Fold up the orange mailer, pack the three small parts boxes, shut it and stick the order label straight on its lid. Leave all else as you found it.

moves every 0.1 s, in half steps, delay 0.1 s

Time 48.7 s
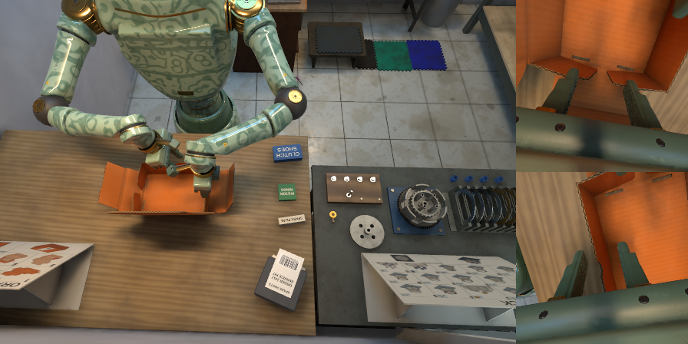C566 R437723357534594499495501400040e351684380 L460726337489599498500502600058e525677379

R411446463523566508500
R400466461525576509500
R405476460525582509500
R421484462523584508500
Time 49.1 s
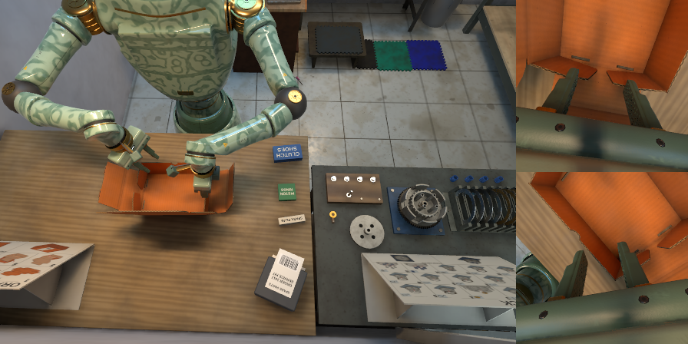C566 R417712350527596498446514417040e339670381 L460726337489599498500502600058e525677379

R428490464523584508500
R432492466521584507500
R429492467519580506500
R421492469518574501500
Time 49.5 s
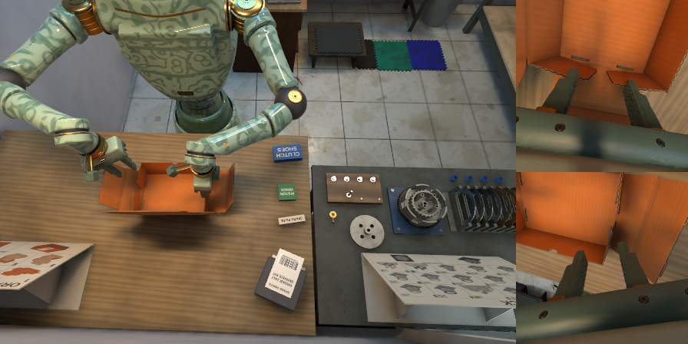C566 R402709343521598499407519469040e332661384 L460726337489599498500502600058e525677379

R406496479513548494500
R395502491507520483500
R396518496501506478500
R410538497500500475500
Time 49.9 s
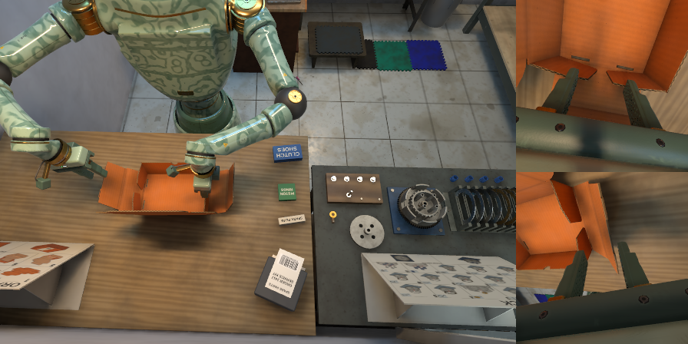C566 R380709339528596500404528501040e320660393 L460726337489599498500502600058e525677379

R445562496499500477500
R481574496499500481500
R498552496
hold
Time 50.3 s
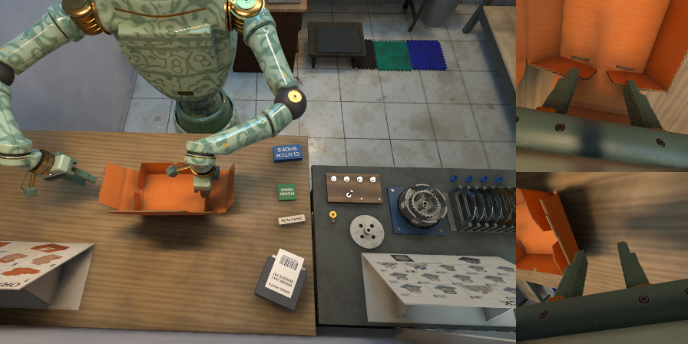C566 R370722340544590500410544500040e312669403 L460726337489599498500502600058e525677379

R502502497500500500500
hold
L502522497504500500494
L503520502
L504518505504498498486
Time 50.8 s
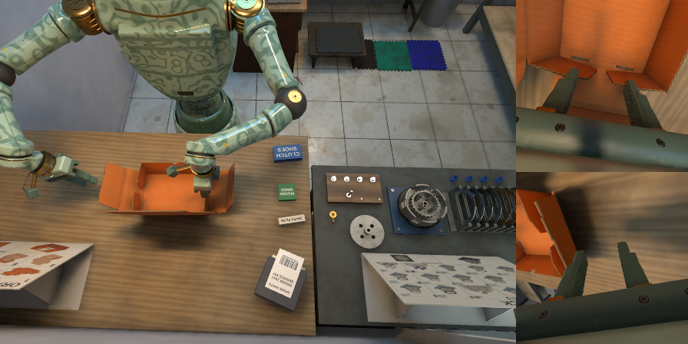C566 R370722339544590500410544500040e312670403 L460726337489599498500502600058e525677379

L503516506
L501512505503498499494
L500514504
hold
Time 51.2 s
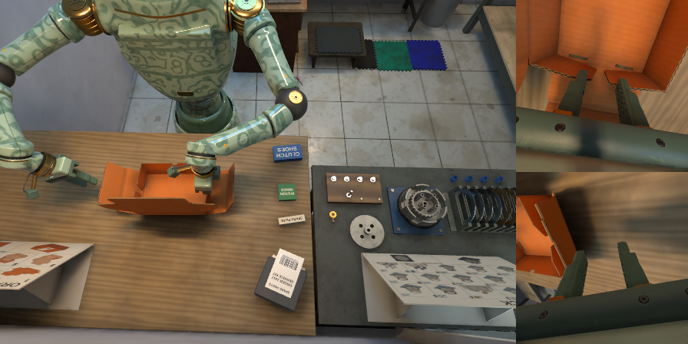C566 R370723339544590500410544500040e312670403 L460727338490599499499501600038e525677380

L501514503
hold
hold
R524534498501498487500 L501514503502500501497
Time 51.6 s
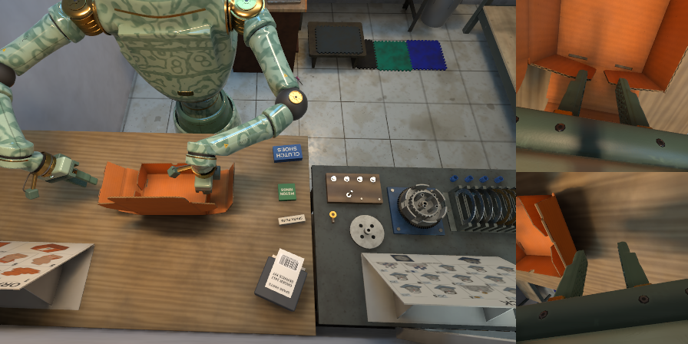C566 R370723339544590500410544500040e312670403 L460727338489599499499501600037e525677380

R548560497499498477500 L501516503
R554536498499498481500
R551496499499500490500 L499514502501500498500
R550480496500500491500
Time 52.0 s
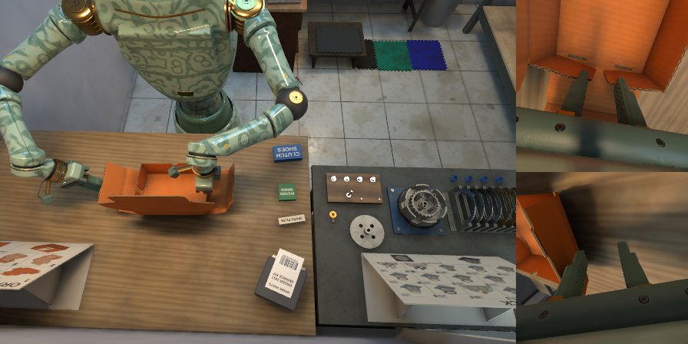C566 R378730339554584501416554499040e314676402 L460728338489599500499500600034e526677380

R547480490500500488500
R551480487499500486500
R557482489499500486500
R562488487500500491500
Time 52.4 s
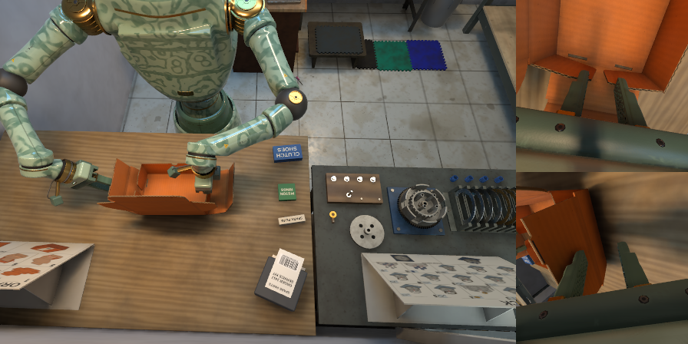C566 R389726337561579501421561499040e318677398 L460728338489599500499500600034e525677380

R566494485
R563502485
R556508486497502501500
R538510490492506509500
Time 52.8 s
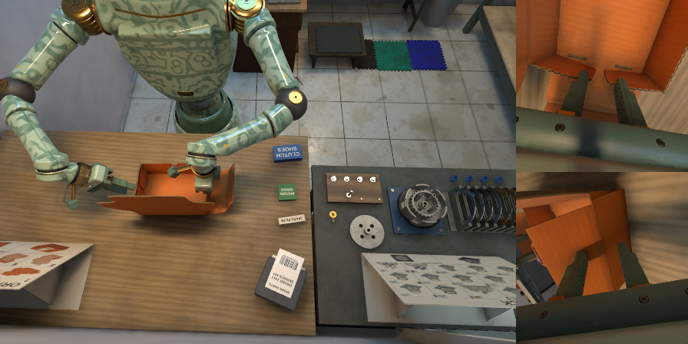C566 R403724334564577501423564499040e325679392 L460728338489599500499500600034e525677380

R520512493485512522500
R510512499480514528500
R506514501477514533500
R504520500474514538500
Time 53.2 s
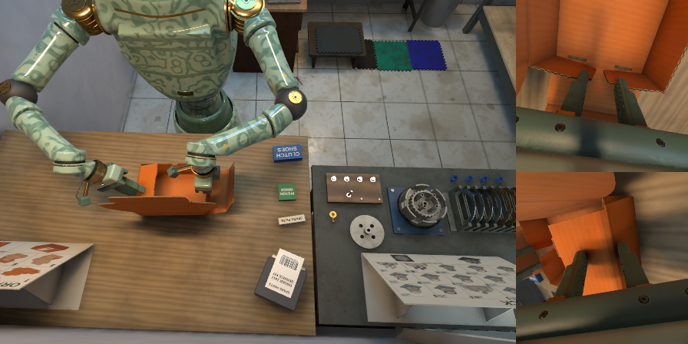C566 R409726333553584488415553499040e327677389 L460728338489599500499500600034e525677380

R506524501473512540500
R503526502472510537500
R503526502472508533497 L502514501
R503532502476504530500
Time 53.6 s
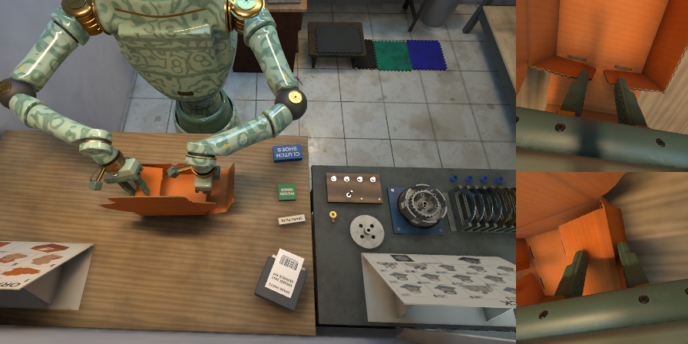C566 R409729333526590465404527499040e331673386 L460728338489599500499500600034e525677380

R502540501482502527495
R499550502487502527500
R499558502490500526490
R495566501498498520500
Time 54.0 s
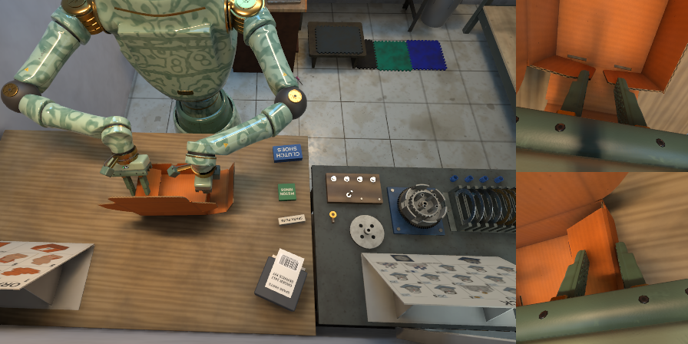C566 R409729333507584447400509500035e336673383 L460728338489599499499501600033e525677380

R504472489500500491509 L503504495500500500500
L503502495
hold
hold
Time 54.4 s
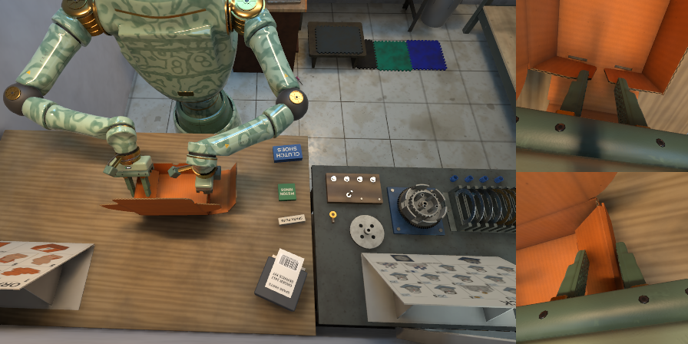C566 R409729332506584445400507499036e337673382 L461727338489599499499501600034e526677380

hold
R498500499500500500497 L503514499501496498500
R498500499500500500496 L503520499501494498500
R500500500 L503524499
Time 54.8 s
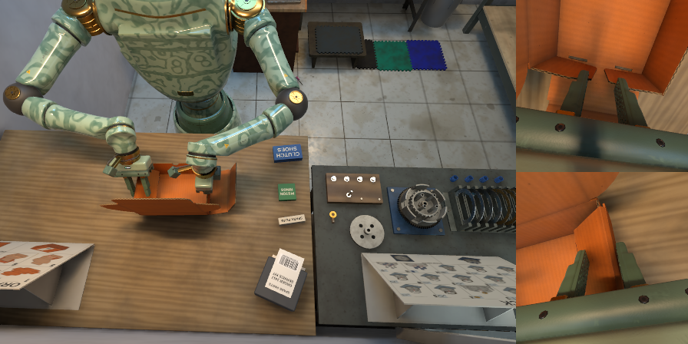C566 R409730332506584446400507499034e337673383 L461727338490599499498500600034e525677380

R502500501502500501503 L503526499502496501500
L503526499
R501502498 L503526499503498499495
R501502498500500500500 L503528499
